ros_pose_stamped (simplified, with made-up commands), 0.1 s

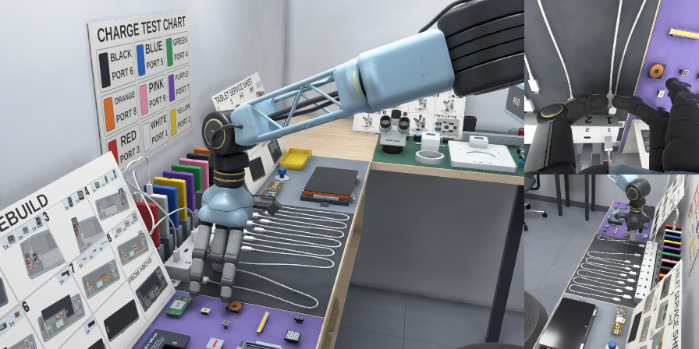R 777 183 37, 4 8 -100, 14 99 9, 4, tips 0 -17 158, 30 99 175, 0 11 160, -30 95 176. Base. Camera 640 1054 574, 7 -93 -36, -100 -8 1
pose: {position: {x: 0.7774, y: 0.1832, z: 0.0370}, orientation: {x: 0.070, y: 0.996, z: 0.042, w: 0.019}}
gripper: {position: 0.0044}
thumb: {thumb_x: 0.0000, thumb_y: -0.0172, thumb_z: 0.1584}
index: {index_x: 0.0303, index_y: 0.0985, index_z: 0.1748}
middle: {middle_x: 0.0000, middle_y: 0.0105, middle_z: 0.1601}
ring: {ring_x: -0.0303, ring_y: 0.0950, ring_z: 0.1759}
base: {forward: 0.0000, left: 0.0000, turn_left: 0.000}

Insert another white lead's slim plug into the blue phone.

pose: {position: {x: 0.7780, y: 0.1615, z: 0.0479}, orientation: {x: 0.081, y: 0.993, z: 0.050, w: 0.070}}
gripper: {position: 0.0000}
thumb: {thumb_x: 0.0000, thumb_y: -0.0113, thumb_z: 0.1551}
index: {index_x: 0.0303, index_y: 0.0961, index_z: 0.1756}
middle: {middle_x: 0.0000, middle_y: 0.0033, middle_z: 0.1563}
